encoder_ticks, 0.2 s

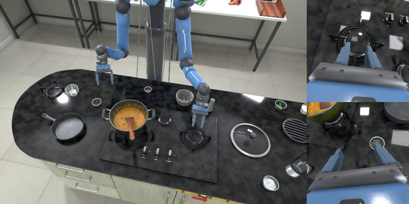R joints 13 5 127 22 -92 157, 550 -233 988, 67 24 -70, 34 -94 0, 85. L joints 23 31 76 18 -65 155, 730 420 926, 72 -1 -70, -1 -100 0, 42. Torso joints 650. Base. Camera 1449 264 1959, -63 -11 -77, -19 98 1
2191,2109,3499,2303,999,3831,85,2308,2401,2916,2258,1304,3814,42,650,0,0,2048

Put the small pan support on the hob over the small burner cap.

2191,2109,3499,2303,999,3832,85,2293,2466,2808,2255,1350,3813,82,650,0,0,2048
